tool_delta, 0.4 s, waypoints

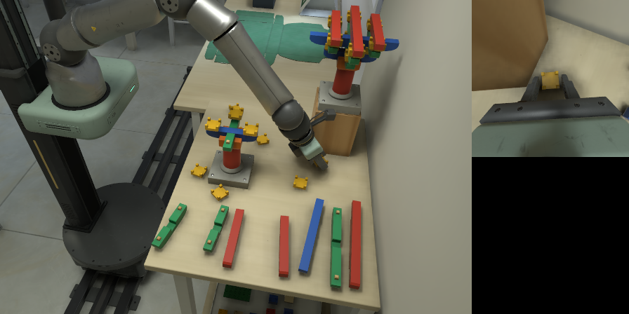R 243 755 759, 51 85 16, 30 0 -95, 44. Base. Camera 1524, 1 70 71, 100 -1 0

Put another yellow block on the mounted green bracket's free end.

R500500500500500500456
